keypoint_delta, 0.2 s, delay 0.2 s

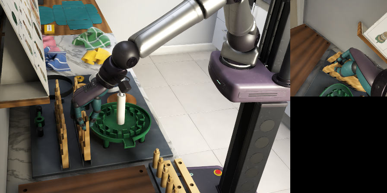R -127 627 807, 0 100 0, -95 0 -30, 3, tips 15 37 124, 23 56 126, 4 55 125, -9 40 60, -20 39 55. Base. Camera 791, 4 54 84, 100 -7 0

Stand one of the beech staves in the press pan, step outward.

R517456514505496530518500524t504530486i497485494m501488494r500500500l500500500
